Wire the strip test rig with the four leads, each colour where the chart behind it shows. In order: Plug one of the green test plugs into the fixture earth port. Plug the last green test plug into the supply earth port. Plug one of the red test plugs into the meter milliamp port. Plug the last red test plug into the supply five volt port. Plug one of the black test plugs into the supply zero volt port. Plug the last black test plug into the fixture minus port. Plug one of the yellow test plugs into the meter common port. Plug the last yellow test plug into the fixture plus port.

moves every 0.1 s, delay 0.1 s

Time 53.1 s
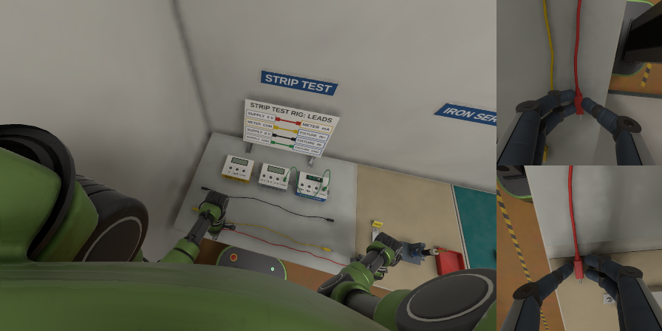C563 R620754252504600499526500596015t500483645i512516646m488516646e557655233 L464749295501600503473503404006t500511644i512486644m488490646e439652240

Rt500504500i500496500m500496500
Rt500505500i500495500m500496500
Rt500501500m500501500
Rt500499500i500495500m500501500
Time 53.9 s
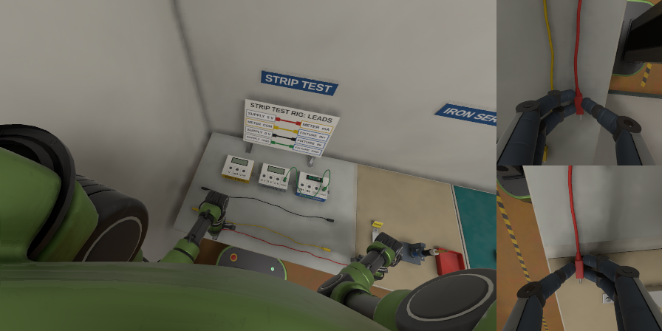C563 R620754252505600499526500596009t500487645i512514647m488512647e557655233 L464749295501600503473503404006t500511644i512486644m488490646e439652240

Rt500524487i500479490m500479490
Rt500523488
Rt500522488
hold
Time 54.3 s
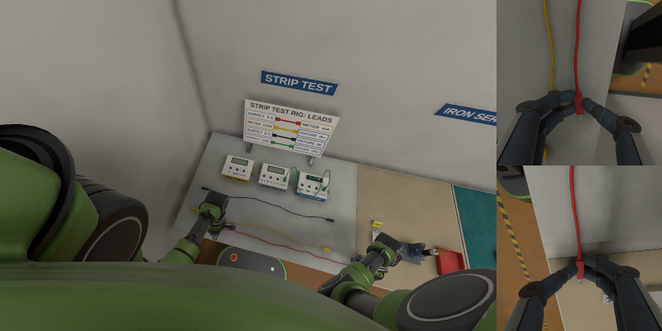C563 R620754252505600499527500596006t500490644i512513646m488512646e557655233 L464749295501600503473503404006t500511644i512486644m488490646e439652240

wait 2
R495494504503500500500 L504492507502499498500
R491487510507500499500 L510484515505499496500
R486476520512500498500 L517473524507498493500
R482468527516500498500 L523466530509497490500
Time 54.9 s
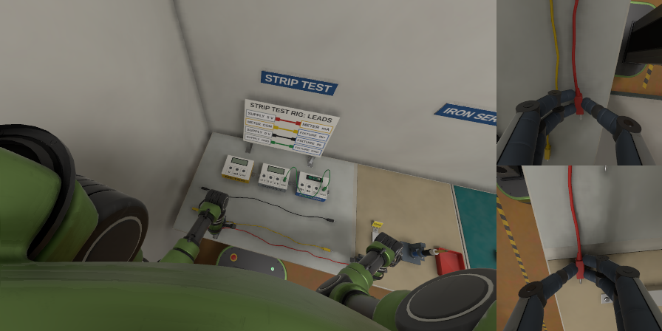C563 R619752253505600502527497596006t500490644i512513646m488512646e555655232 L465747297503600505474505404006t500511644i512486644m488490646e438652240

R477461536521499499500 L527459535510496487500
R474458544525498501500 L530455537510496484500
R472458550528496503500 L531455536510497481500
R471460553529495504500 L530457534509498479500
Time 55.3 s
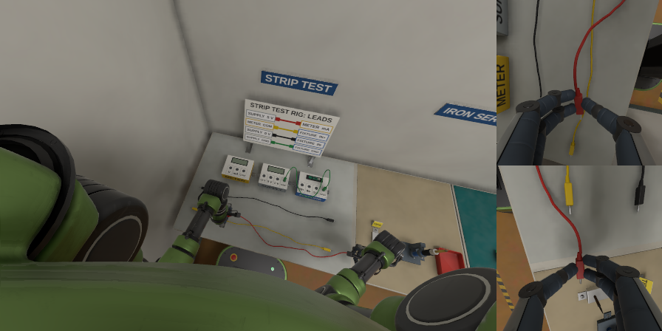C563 R612740266507597524526475593006t500490644i512513646m488512646e544654225 L474734309516597516480519404006t500511644i512486644m488490646e439652240

R470465556529495506500 L527461530508499479500
R468469557529494507500 L524464527507499478500
R466473558529494509500i500479491m500478489 L521469524507498478500
R463475558529495510500 L518473521506498477500
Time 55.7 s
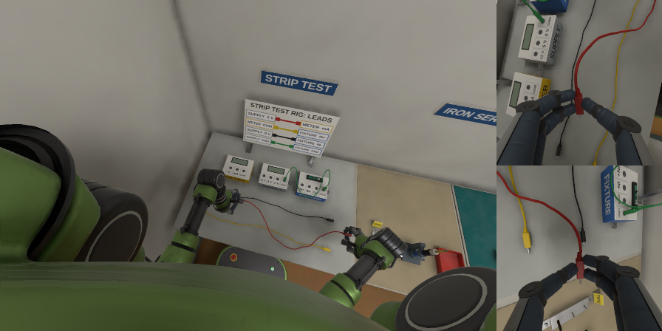C563 R602727286499583555523446581006t500490644i512513646m488512646e538653220 L485719320539588525488532406006t500511644i512486644m488490646e441652241

R460479557529496512500 L515479518505497477500
R457481556529496514500 L513482516505497477500
R453483554528497517500 L511487515505495477500
R450485551527499519500 L509490515505493476500
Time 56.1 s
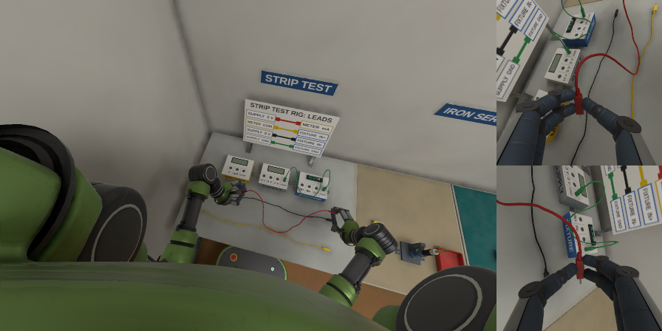C563 R588719307486559579527425561006t500490644i512513646m488512646e538652217 L492711328561573532502540408006t500511644i512486644m488490646e444653241

R446487548526502523500 L506494516505489475500
R443489544524504526500 L504498518505486474500
R439491541521506530500 L500502522506481474500
R437494538518507533500 L497504528506477474500
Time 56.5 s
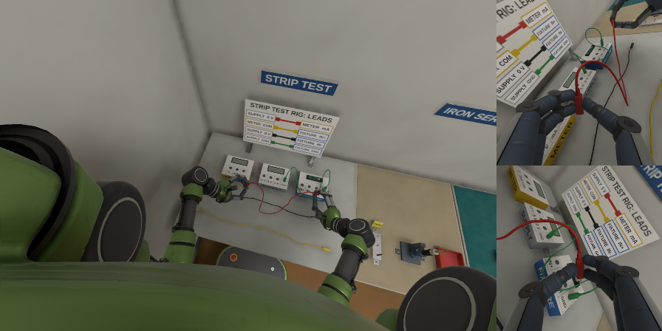C563 R570713325477527593547419535006t500490644i512513646m488512646e541653216 L495708334575550544524541412006t500511644i512486644m488490646e446653241

R438497535513510536500 L492507534507473476500
R442501535508511538500 L488509540507470477500
R445504536503512539500 L484510545507469480500
R448506539498512539500 L481510548506469482500
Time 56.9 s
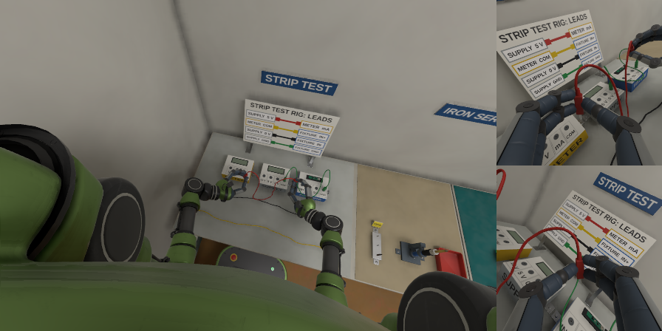C563 R548710338482500598579441515006t500490644i512513646m488512646e549654217 L493709346569524568560534428006t500511644i512486644m488490646e448653243

R453506538495512535500 L481509546504473486500
R459506534493511530500 L482507541503479488500
R469505524493508522500t500521489 L486505532502485491500
R478504515494505515500 L490503523501490493500
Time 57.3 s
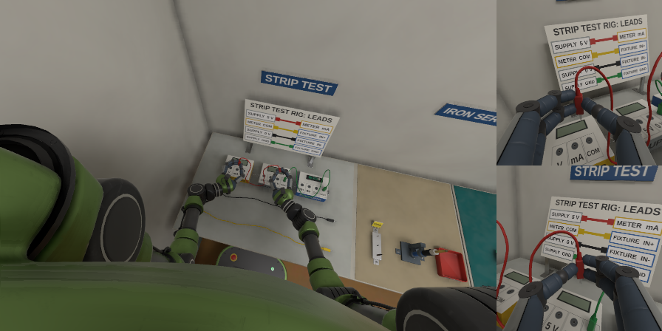C563 R532712352497498600598480502006t500490644i512513646m488512646e553655229 L486712362546508589585524454006t500511644i512486644m488490646e447654250

R488502507496503509500 L495501513
hold
hold
hold
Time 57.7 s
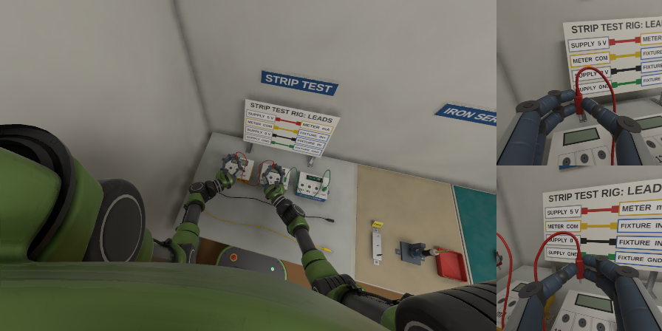C563 R527713356503504600600494498006t500490644i512513646m488512646e553655234 L483713369538505592591519462006t500511644i512486644m488490646e447655255

hold
hold
hold
L500499498
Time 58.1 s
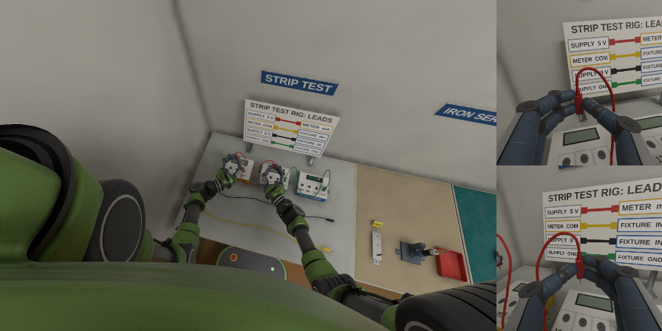C563 R527713356503504600600494498006t500490644i512513646m488512646e553655234 L483713369538505592590519462006t500511644i512486644m488490646e447655255

hold
Lt500482492i500516493m500523488
hold
Ri500479490m500477488
R501500499
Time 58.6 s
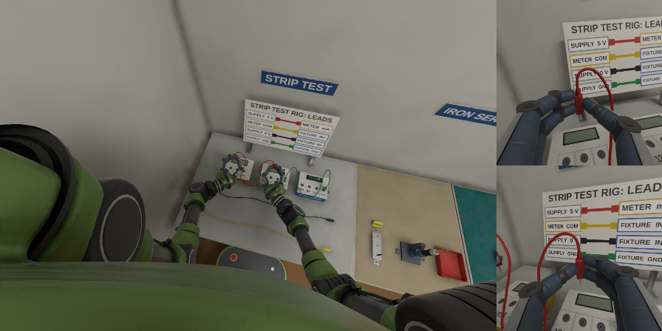C563 R527713356502504600600494498006t500490644i512513646m488512646e553655234 L483713369538505592590519462006t500512644i512487644m488491646e447655255

hold
R500504499e500504501 L500504499e500504501
R500512499e500512501 L500511499e500512501
R500521499e500520502 L500521499e500520502
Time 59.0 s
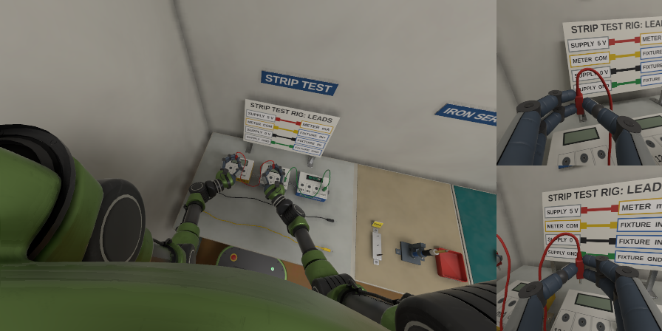C563 R527713356503504600600494498006t500489644i512513646m488512646e553655234 L483713369538505592590519462006t500512644i512487644m488491646e447655255

R500528499e499524505 L500528499e500525504
R500529499e499525504 L500529499e500526504
R500527499e500525503 L500527499e500526503
R500525499e500525501 L500525499e500525501
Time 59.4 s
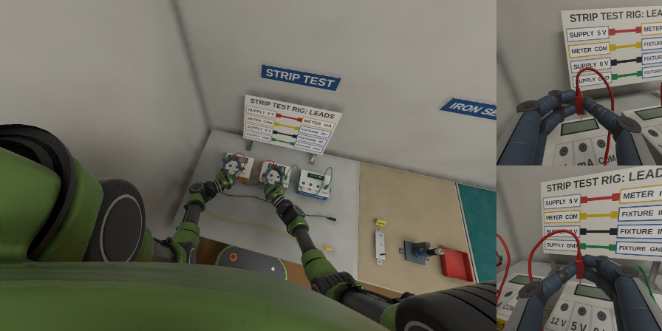C563 R527715356502504600600494498006t500489644i512513646m488512646e553655236 L483715369538505592590519462006t500512644i512487644m488491646e447655256

R500523499e500525500 L500524499e500525501
R500521499e500525498 L500521499e500525499
R500514499e501523494 L500514500e500522495
hold
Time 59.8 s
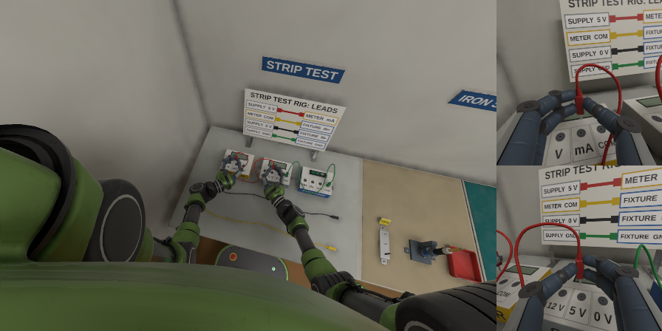C563 R527715356502504600600494498006t500489644i512513646m488512646e553655236 L483715369538505592590519462006t500512644i512487644m488491646e447655256

hold
hold
hold
hold
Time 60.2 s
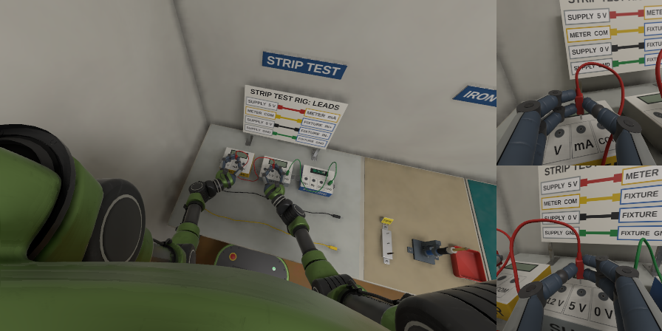C563 R527713356502504600600494498006t500489644i512513646m488512646e553655234 L483713369538505592590519462006t500512644i512487644m488491646e447655255

hold
hold
Rt500520490
hold
